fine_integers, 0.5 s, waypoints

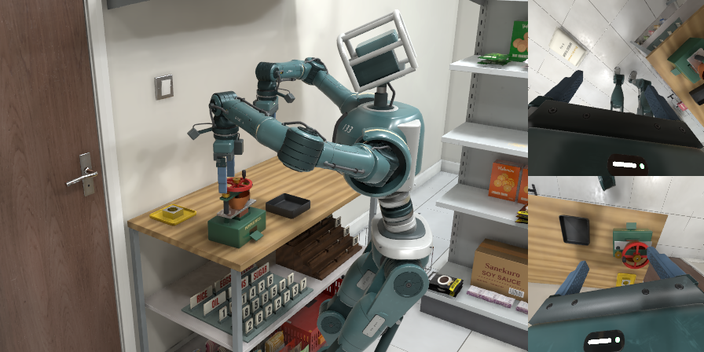R 378 -179 361, 0 0 -100, 19 98 0, 104. L 442 237 354, 0 0 -100, 0 -100 0, 110. Base. Camera 181 1635 904, 11 -93 -35, -99 -11 0
37802,-17876,36073,-2940,-31274,-2,10385,44159,23747,35391,-31407,12,-2,11000,0,0,0

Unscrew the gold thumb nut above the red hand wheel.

40110,-17052,33904,-18052,-25800,103,4435,44188,23755,35380,-31409,10,3,11000,-3,6,1
